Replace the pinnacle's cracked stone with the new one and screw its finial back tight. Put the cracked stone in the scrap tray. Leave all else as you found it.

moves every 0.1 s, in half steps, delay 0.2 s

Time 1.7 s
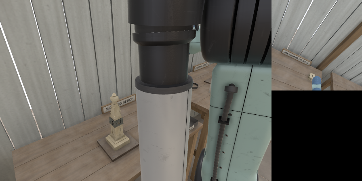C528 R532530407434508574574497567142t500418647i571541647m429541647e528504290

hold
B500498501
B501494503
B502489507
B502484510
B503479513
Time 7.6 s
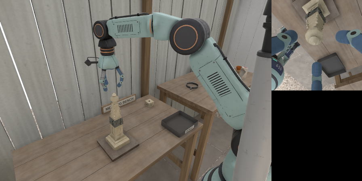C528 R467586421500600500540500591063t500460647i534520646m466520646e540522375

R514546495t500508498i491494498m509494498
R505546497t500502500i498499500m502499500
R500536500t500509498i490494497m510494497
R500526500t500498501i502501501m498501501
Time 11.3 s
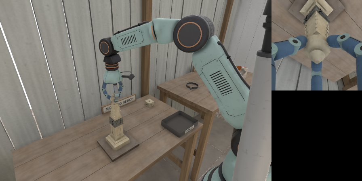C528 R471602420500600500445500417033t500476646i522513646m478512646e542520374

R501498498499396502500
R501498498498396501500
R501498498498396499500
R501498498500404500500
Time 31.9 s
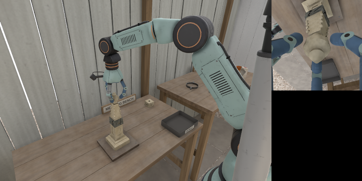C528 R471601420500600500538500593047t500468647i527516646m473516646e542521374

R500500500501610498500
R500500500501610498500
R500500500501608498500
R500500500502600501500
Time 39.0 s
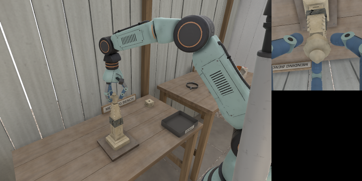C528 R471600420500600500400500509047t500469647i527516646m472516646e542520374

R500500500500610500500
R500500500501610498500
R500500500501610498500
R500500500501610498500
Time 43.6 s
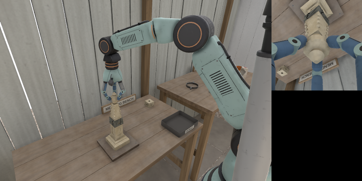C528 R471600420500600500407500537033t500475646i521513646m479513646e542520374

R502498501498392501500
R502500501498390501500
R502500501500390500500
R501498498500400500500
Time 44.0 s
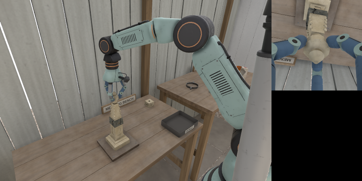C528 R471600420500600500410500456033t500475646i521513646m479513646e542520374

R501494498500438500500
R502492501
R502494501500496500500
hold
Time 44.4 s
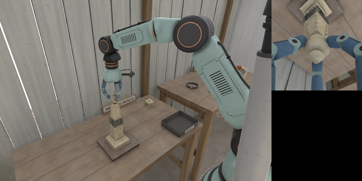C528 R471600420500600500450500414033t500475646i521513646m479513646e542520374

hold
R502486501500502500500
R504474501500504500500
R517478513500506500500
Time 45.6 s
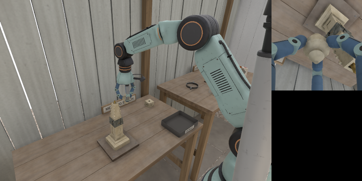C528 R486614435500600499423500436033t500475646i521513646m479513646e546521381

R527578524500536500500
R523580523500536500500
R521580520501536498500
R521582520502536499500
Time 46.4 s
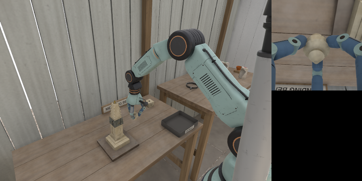C528 R496648445500600500402500483033t500475646i521513646m479513646e543532393

R517578515502522501500
R510560509500516500500i474486485
R505538505500510500500
R504518501
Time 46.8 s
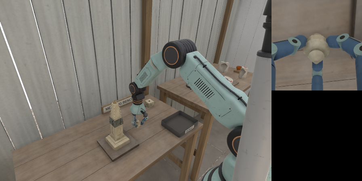C528 R500667449500600500400500503033t500475646i521513646m479513646e540543400

hold
R500498500
hold
hold
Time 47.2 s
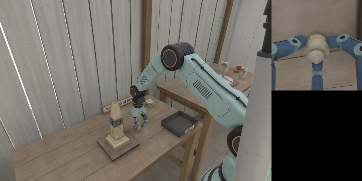C528 R501670449500600500400500506033t500475646i521513646m479513646e539546402

hold
R500500500
hold
R500504500
R500506500
R500508500
R500508500
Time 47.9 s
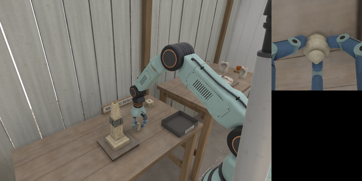C528 R501671449500600500400500506033t500475646i521513646m479513646e539546403

R500508500
R500508500
R500510500
R500500500
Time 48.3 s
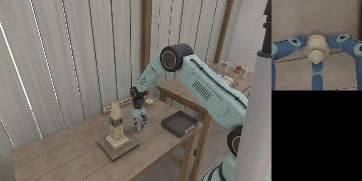C528 R501672449500600500400500506033t500475646i521513646m479513646e539547403

hold
R500500500
hold
hold
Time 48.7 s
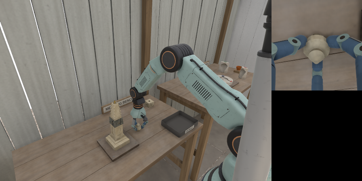C528 R501673449500600500400500506033t500475646i521513646m479513646e538548403

hold
Rt500519491i476488487m523487488
R500500500502502501500t500509497i489494496m511494496
Rt500499500i501500500m499500500
Rt500497500i502501500m498501500
Rt500496500i503502500m497502500
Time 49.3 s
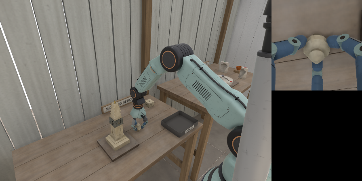C528 R501673449500600501400500506035t500474646i522513646m478514646e538547403

R500498500500502500500t500487500i511506500m489506500
R500486500499504502500t500487500i513507500m488506500
R501468498501506502500t500491500i510505500
R501446496505508505500
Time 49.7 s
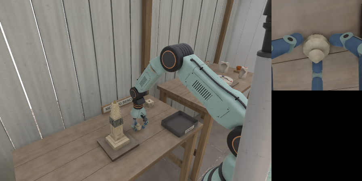C528 R501672449499600501400499507051t500465647i528517647m472517646e539547403

R502428494509512507500
R501410488512516510500
R500402477514520510500
R499404466516522511500
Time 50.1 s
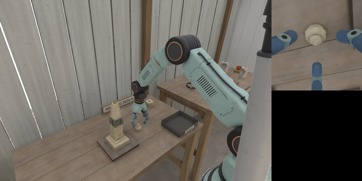C528 R501659448495600506401494515065t500459647i535521647m465521646e542538398

R495406457517524513500
R492410448519524515500
R489416441516524517500
R485422436514526518500
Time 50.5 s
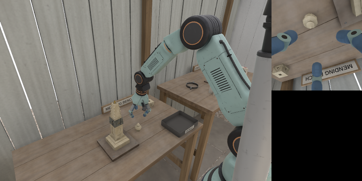C528 R500638441487597520406481530065t500459647i535521647m465521646e551521384

R479428434511526520500
R475434433507524521500
R471438434505524520500
R462440436503524519500
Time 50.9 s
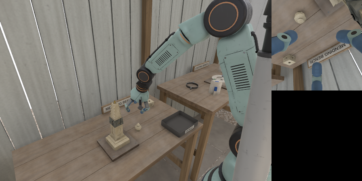C528 R496621426478592533418464544065t500459647i535521647m465521646e561509367

R454444442500524521500
R446462456499520518500
R444486478500516515500
R445520505499516512500
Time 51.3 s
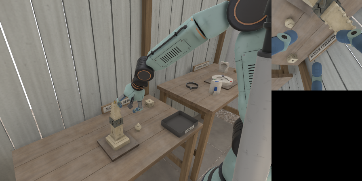C528 R487608413470587539433452556065t500459647i535521647m465521646e568504356

R448542523499514512500
R462546527501510511500
R477540523502508509500
R487534517502506507500
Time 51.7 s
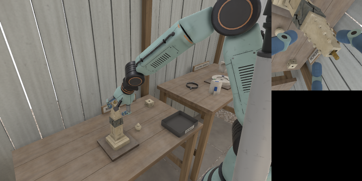C528 R474614415467584542445446564065t500459647i535521647m465521646e558508360

R490526514
R494514507
hold
R502500501
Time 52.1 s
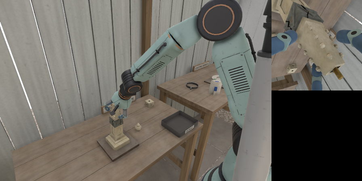C528 R472619418465583544448444565065t500459647i535521647m465521646e553510363

hold
hold
hold
Rt500505500i496497500m504497500
hold
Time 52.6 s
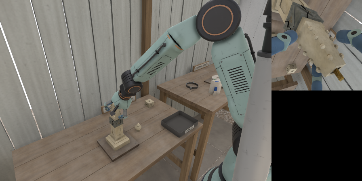C528 R472619418465583544448444565065t500459647i535521647m465521646e553510363

Rt500505500i496498500
Rt500505500i496498500m504498500
Rt500505500i496498500m504498500
Rt500505500i496498500m504498500
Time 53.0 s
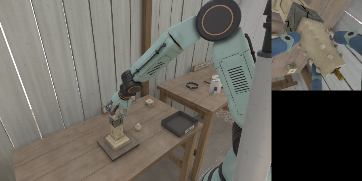C528 R472619418465583544448444565056t500465647i532518647m468518646e553510363

Rt500505500i496498500m504498500
Rt500505500i496498500m504498500
Rt500505500i496498500m504498500
Rt500505500i496498500m504498500
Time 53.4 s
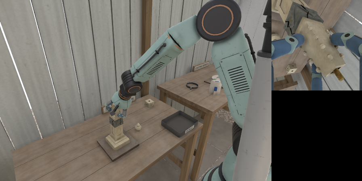C528 R472619418465583544448444565045t500471647i527516647m473516646e553510363

Rt500505500i496497500m504498500
Rt500505500i500499500m504498500
Rt500499500i501500500m504497500
Rt500507497i489494496m509494496
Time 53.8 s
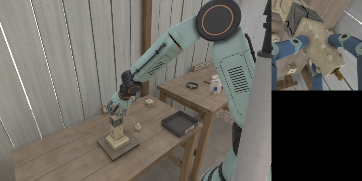C528 R472619418465583544448444565036t500477647i524514647m477514647e553510363

Rt500514494i480489491m516490492
Rt500515493i478488489m518490490
Rt500513494i479489490
Rm518492491
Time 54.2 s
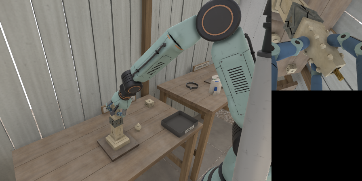C528 R472619418465583544448444565031t500480646i523513646m479511646e553510363

R500492500
R500480500t500511495
R498460499t500512495i478490489m520492490
R500438500t500514493i476489487m522491488
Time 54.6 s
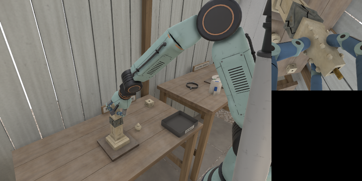C528 R472618418466583544448444565030t500481645i523512646m479511646e553510363

R500428500t500516492i473488485m525489486
R498424501t500517492i472487484m526489485
R498424501t500516492
R498426501t500515493
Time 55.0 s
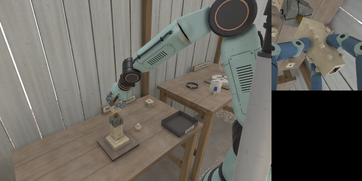C528 R472606418466583544448444565028t500482644i522512646m479511646e559507360

R489440495
R477464485500500500500
R461496475498500499500t500511495i474490486m524492487
R447530465496502499500t500508497i477492489m522494490
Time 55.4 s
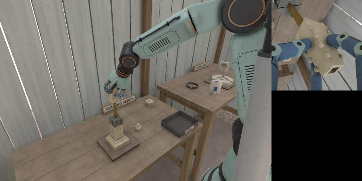C528 R471592417466583544448444565027t500483644i522511646m479511646e564505357

R442560461497500497500t500510496i474491487m524493488
R447578465497500497500t500513494i472489485m527491486
R456590471497500497500i471489483m528491484
R465596478497500497500
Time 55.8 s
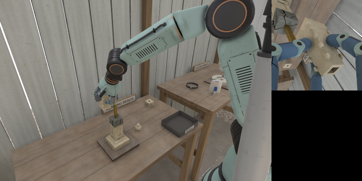C528 R460600410468585542447447566028t500483645i522512646m479511646e555508358

R470598481495500496500i470489483
R475600485
R477600487496500499500t500512494m529491484
R477600487494500498500
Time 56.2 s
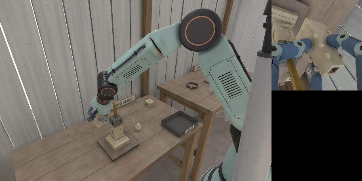C528 R452622405470587539446451568027t500484644i522512646m479511646e540516361

R477600487497500497500
R477598487497500497500
R477596485
R477588487498500499500t500511495i469490483m529491483
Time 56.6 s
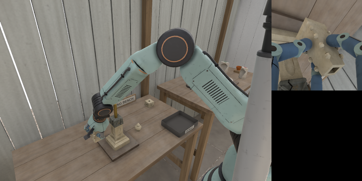C528 R446647402473589536445455570027t500484644i522512646m479511646e524532365

R482570489498500499500
R489548493
R497526497t500510495i470490483
R500510500
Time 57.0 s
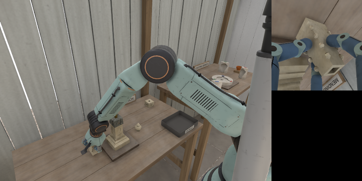C528 R442662399474590535445456571027t500484644i522512646m479511646e516541365

hold
Rm530492483
Rt500509496i469490483
hold
R501500498499500502500i470491484
R502502499
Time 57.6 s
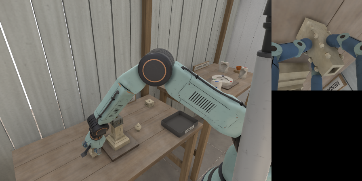C528 R442665399473590535445456571027t500484644i522512646m479512646e514544366

R502506501t500508496i470491483
R500508500i469491483
R500508500
R500506500m530493483
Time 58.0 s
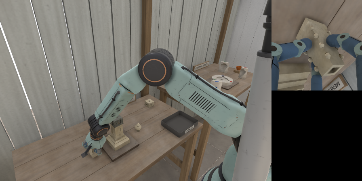C528 R442666399473590535445456571027t500483645i522512646m479511646e514544366

R500506500
R500508500t500507497
R500498500i469491483
hold
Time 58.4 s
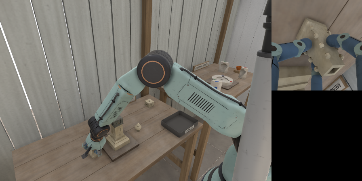C528 R442667399473590535445456571027t500484644i522512646m479512646e513545366

hold
Ri469492483m530493483
Rt500506497
hold
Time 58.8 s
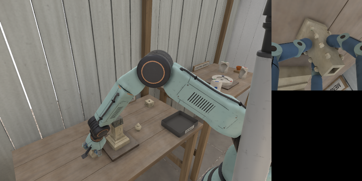C528 R442667399473590535445456571028t500484645i522513646m479512646e514545366

Rt500491500i490499496m509499496
Rt500491499i509505501m491505501
Rt500492498i510506501
Rt500494500i510506502m491507501
R500502500t500497502i510506501m490506501
Ri510506500m490506501
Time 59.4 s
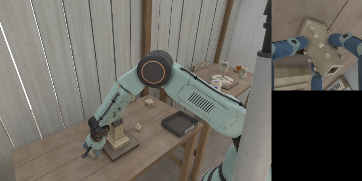C528 R442667399473590535445456571041t500475643i527516647m474515646e514545366

Rt500500502i509505499m490506500
Ri508504499m491505500
Rt500500501
hold
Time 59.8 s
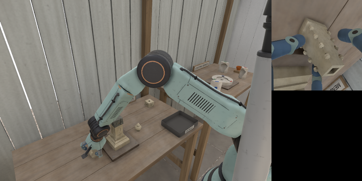C528 R442667399473590535445456571061t500472645i539523647m463522647e513545366

hold
R507488489
R517476478
R529462464501500498500
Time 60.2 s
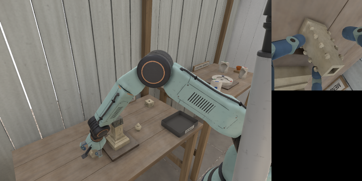C528 R442667399473590535445456571069t500472646i544525647m457525647e513545366

R542454452501500496500
R557446451502500492500
R569442459503500490500
R577438478502500492500
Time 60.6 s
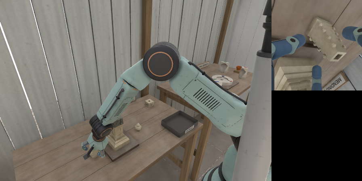C528 R448660392473590535445456571069t500472646i544525647m457525647e518536362

R579436499502498494500
R577438521502500499500
R574440541502500501500
R563444559501500504500
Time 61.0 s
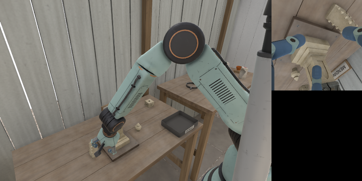C528 R464646387477590537442457569069t500472646i544525647m457525647e531522358

R549452572502500509500
R526468580502500509500
R503486580502500507500
R486502565503500505500
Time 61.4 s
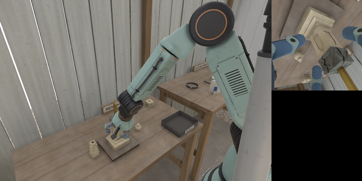C528 R478634399473589538444454569069t500472646i544525647m457525647e548512360

R481510547
R481512532501500502500
R483512524
R490508514
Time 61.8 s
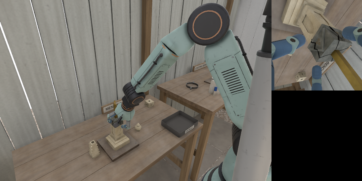C528 R476634413470587539445451568069t500472646i544525647m457525647e547514366

hold
hold
hold
Rt500504500i496498500m504498499
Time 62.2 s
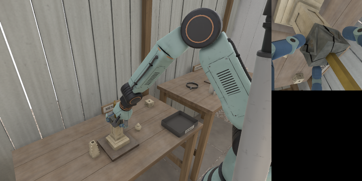C528 R474635416469587539446450568069t500472646i544525647m457525647e545516368

hold
Rt500504500i496498500m504497500
Rt500504500i495498500m504497500
Rt500504500i496498500m504497500
